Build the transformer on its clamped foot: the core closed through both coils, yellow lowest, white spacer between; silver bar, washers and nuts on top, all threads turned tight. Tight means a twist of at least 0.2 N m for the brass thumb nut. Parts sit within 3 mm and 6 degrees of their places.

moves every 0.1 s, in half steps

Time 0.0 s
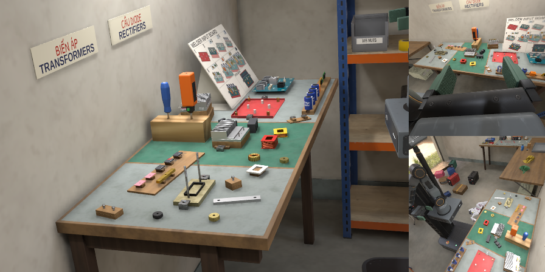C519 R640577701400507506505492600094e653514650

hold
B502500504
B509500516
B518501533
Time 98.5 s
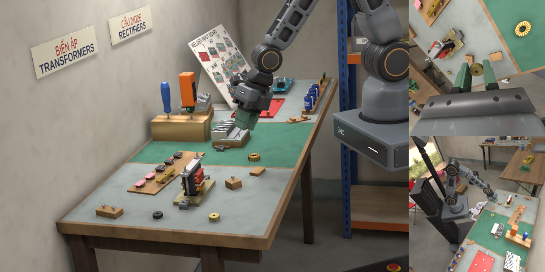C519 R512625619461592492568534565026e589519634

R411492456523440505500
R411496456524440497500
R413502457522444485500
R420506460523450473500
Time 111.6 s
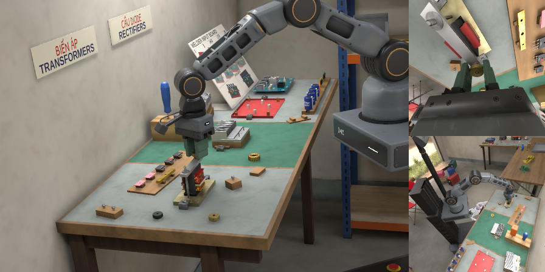C519 R479636603499600500429499570028e553549622

R500500500500462500500
R500502500500414500500
R500500500502390500500
R500500500502384500500
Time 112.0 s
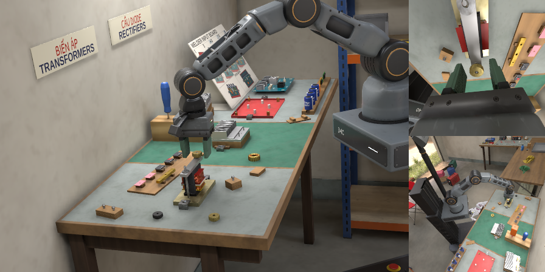C519 R479636603499600500401499517048e553549622

R500500500502384500500
R500500500500386500500
R500500500500386500500
R500500500502386500500
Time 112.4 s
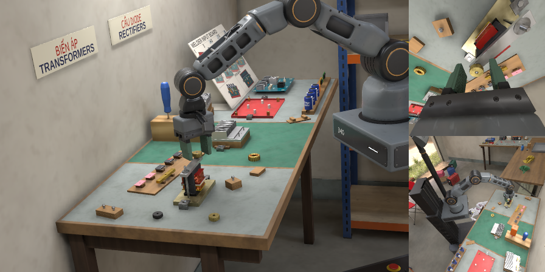C519 R479636603499600500421499438048e553549622

R500500500502384500500
R500500500502384500500
R500500500502386500500
R500500500502386500500
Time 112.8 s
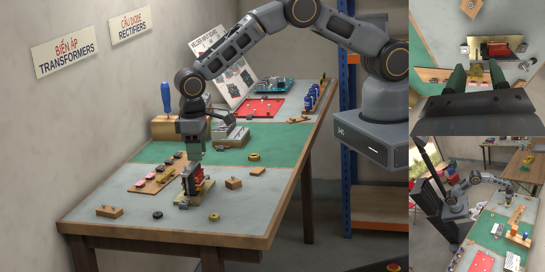C519 R479636603499600500493500400048e553549622

R500500500500384500500
R500500500500386500500
R500500502502386500500
R500500500502384500500
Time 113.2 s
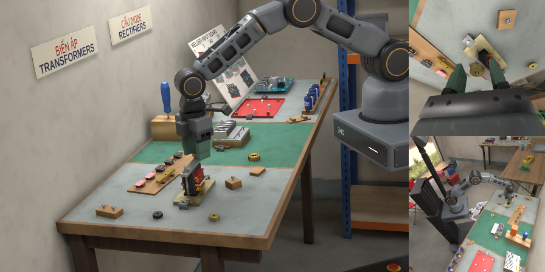C519 R479636603499600500569501428048e553549622

R500500500502384500500
R500500500502386500500
R500500500502386500500
R500500500502386500500
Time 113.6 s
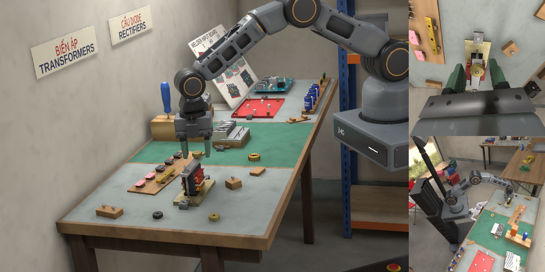C519 R479636603499600500600501503048e553549622

R500500500500384500500
R500500500500384500471
R500498500502386500500
R500500500502394500500
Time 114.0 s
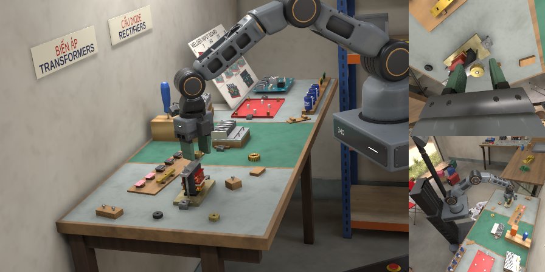C519 R479636603499600500565500576043e553549622

R500500500500432500500
R500500502500472500500
hold
hold
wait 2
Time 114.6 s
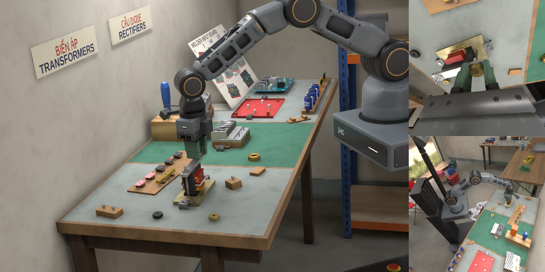C519 R479636603499600500548500588026e553549622

R500500500500548500490
R500500500498594500500
R500498500498612500500
R500498500498614500500
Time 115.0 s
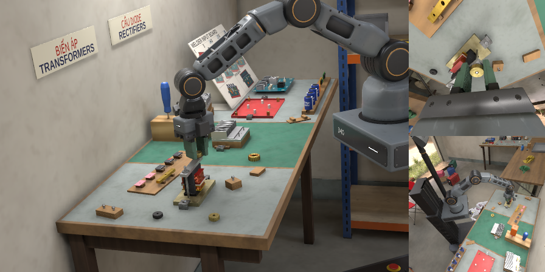C519 R479636603499600500586501552026e553549622

R500498500498614500500
R500498500498614500500
R500498500498614500500
R500498500498616500500
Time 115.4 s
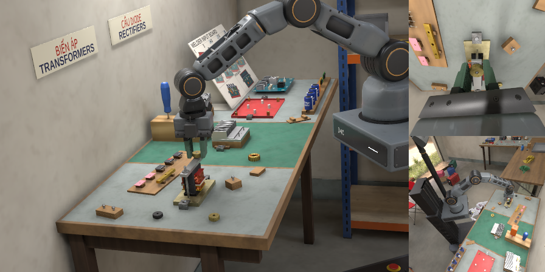C519 R479636603499600500596501472026e553549622

R498498500498614500500
R498498500500614500500
R498498500500614500500
R498498500498616500500
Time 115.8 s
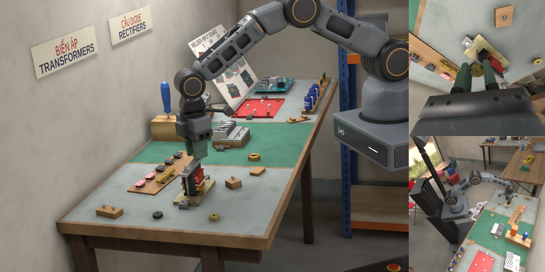C519 R479636603499600500553501415026e553549622

R498498500498614502500
R498498500498614502500
R498498500498614500500
R500498500498614500500
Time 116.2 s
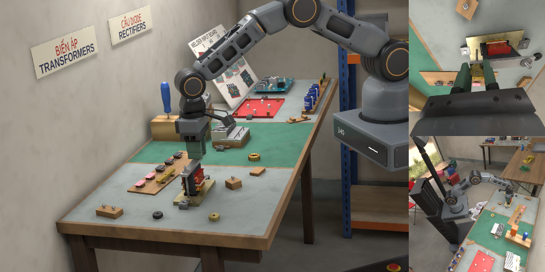C519 R479636603499600500463500407026e553549622

R500498500498614500500
R500498500498614500500
R500498500498616500500
R500498500498616500500
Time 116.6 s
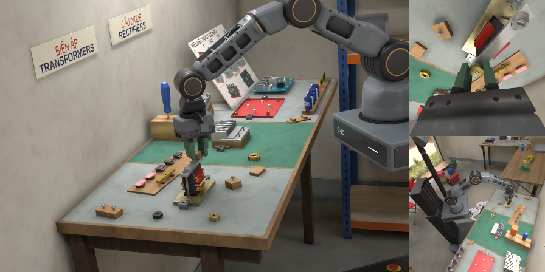C519 R479636603499600500407499464026e553549622

R500498500498614502500
R500498500498614502500
R500498500498614502500
R498498500498608500522
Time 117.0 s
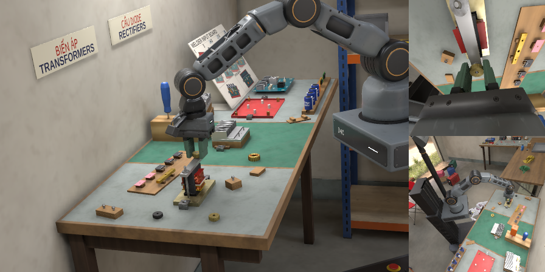C519 R479636603499600500411499545026e553549622

R498498500498572500500
R498500500500524502500
R498500500500462502500
R502500500500412500500
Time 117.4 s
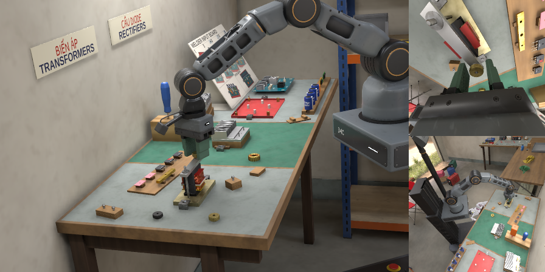C519 R479636603498600500421499562041e553549622

R502500500502390500500
R500500500502386500500
R500500498502384500500
R500500500502384500500
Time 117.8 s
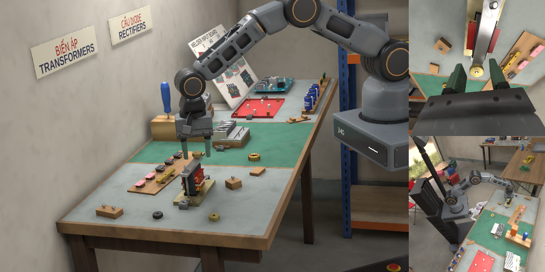C519 R479636603499600500400499496048e553549622

R500500500502386500500
R500500500502386500500
R500500500502384500500
R500500500502384500500
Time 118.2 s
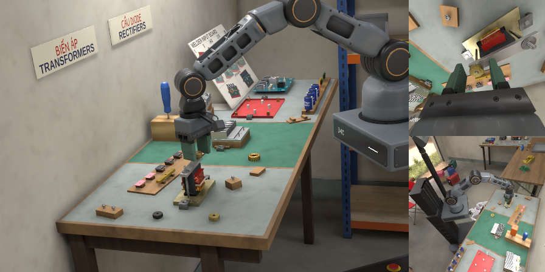C519 R479636603498600500445499417048e553549622

R500500500502386500500
R500500500502386500500
R500500500502386500500
R500500500502384498500
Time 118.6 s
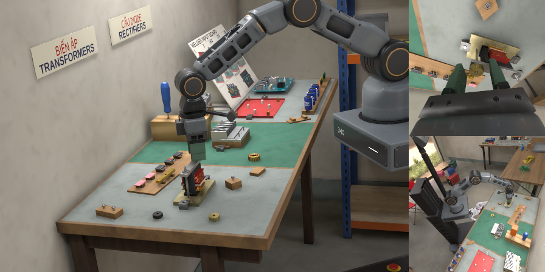C519 R479636603498600500524501403048e553549622

R500500500502384498500
R500500502500386500500
R500500502500386500500
R500500500502384500500
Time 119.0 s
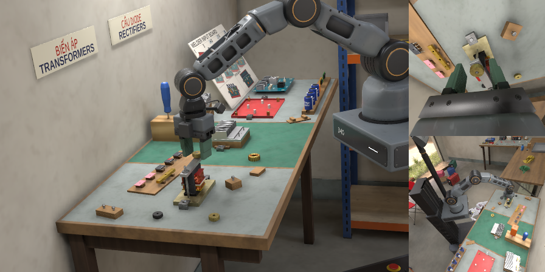C519 R479636603499600500588501453048e553549622

R500500498502384500500
R500500500502386500500
R500500502502386500500
R500500500502386500471
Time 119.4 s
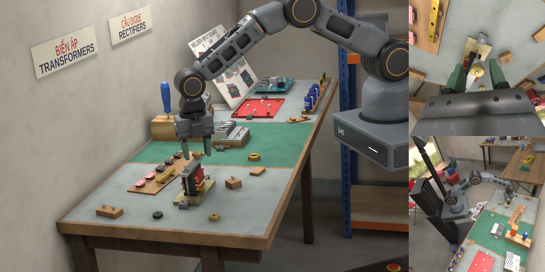C519 R479636603499600500594501534048e553549622

R500500500500384500500
R500500500500392500500
R500500500500432500500
R500500500500474500500
